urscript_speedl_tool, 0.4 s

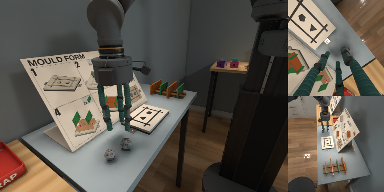R -84 240 362, -1 100 -1, 84 0 -55, 47. Camera 307, -1 39 92, 100 3 0

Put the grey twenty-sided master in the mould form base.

speedl(in_tool([-0.019, 0.046, -0.004, -0.01, 0.01, 0.66]), a=5)
rq_move(162)
